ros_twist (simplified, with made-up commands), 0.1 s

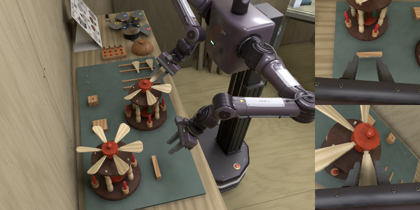R 457 3 235, 66 -11 -75, 44 -74 50, 30. L 529 380 196, 59 -16 -79, -26 -97 0, 37. Base. Camera 810 979 1127, -24 -65 -72, -94 35 0

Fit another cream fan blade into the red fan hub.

right_twist: {linear: {x: -0.002, y: 0.008, z: 0.000}, angular: {x: -0.02, y: 0.01, z: -0.12}}
right_gripper: {position: 0.000}
left_twist: {linear: {x: 0.000, y: 0.000, z: 0.000}, angular: {x: 0.00, y: 0.00, z: 0.00}}
left_gripper: {position: 0.037}
cmd_vel: {linear: {x: 0.000, y: 0.000}, angular: {z: 0.00}}
